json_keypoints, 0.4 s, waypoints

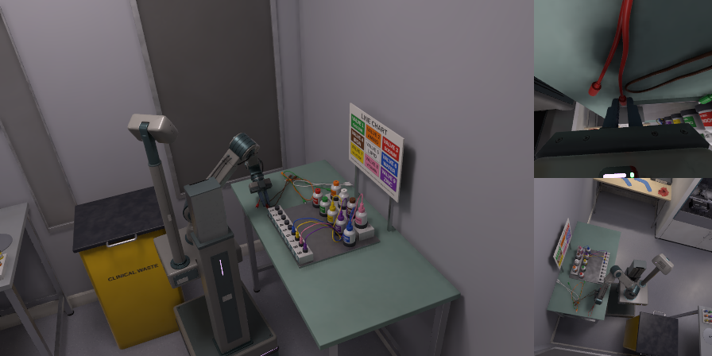R 56 -354 28, -71 6 -71, -8 -100 0, 13. Base. Camera -1606 340 1295, 78 -33 -53, -44 -89 -9
{"arm": {"points": [140.3, -361.0, 112.8, 57.0, -337.2, 28.1, 54.2, -370.3, 28.1]}, "base": [0.0, 0.0, 0.000]}

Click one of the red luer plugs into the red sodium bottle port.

{"arm": {"points": [136.7, -360.8, 105.8, 55.0, -327.2, 21.1, 49.5, -374.3, 21.1]}, "base": [0.1, 0.0, 0.000]}
